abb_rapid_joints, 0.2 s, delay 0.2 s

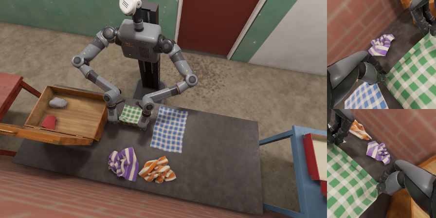R joints 61 49 -73 105 38 -63 69, 620 -49 874, 1 1 -100, 98 20 1, 0, tips 17 39 124, 24 51 125, 6 50 125, -13 47 121. L joints 45 57 -57 110 38 -63 58, 616 147 872, 0 -1 -100, -99 15 0, 0, tips 15 -39 124, 24 -52 125, 6 -51 125, -13 -48 121. Torso joints 619. Base. Camera 918 348 1999, -39 -6 -92, -22 97 3
T_ROB_R: MoveAbsJ [60.8,48.5,-73.1,105.1,37.6,-62.7,68.8], vmax, fine, tool0;
T_ROB_R: g_MoveTo 0.0;
T_ROB_R: Set_thumb [17.4,38.6,123.6];
T_ROB_R: Set_index [23.8,51.2,125.1];
T_ROB_R: Set_middle [5.6,49.9,124.6];
T_ROB_R: Set_ring [-12.6,47.3,121.2];
T_ROB_L: MoveAbsJ [45.3,57.1,-57.3,109.9,37.7,-63.5,57.9], vmax, fine, tool0;
T_ROB_L: g_MoveTo 0.0;
T_ROB_L: Set_thumb [15.1,-39.4,124.1];
T_ROB_L: Set_index [23.9,-51.9,125.3];
T_ROB_L: Set_middle [5.6,-50.9,124.6];
T_ROB_L: Set_ring [-12.6,-47.7,120.9];
Set_torso [618.6];
Set_base [0.0,0.0,0.0];

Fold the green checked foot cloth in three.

T_ROB_R: MoveAbsJ [66.4,52.4,-69.1,110.7,45.9,-68.7,67.1], vmax, fine, tool0;
T_ROB_R: Set_thumb [22.9,79.1,99.8];
T_ROB_R: Set_index [21.8,25.3,111.2];
T_ROB_R: Set_middle [5.6,38.3,117.8];
T_ROB_R: Set_ring [-13.2,47.9,121.2];
T_ROB_L: MoveAbsJ [50.8,61.3,-53.5,115.2,46.4,-70.0,56.9], vmax, fine, tool0;
T_ROB_L: Set_thumb [23.3,-82.6,98.9];
T_ROB_L: Set_index [21.8,-25.2,111.1];
T_ROB_L: Set_middle [5.6,-37.6,117.1];
T_ROB_L: Set_ring [-13.1,-48.0,120.9];
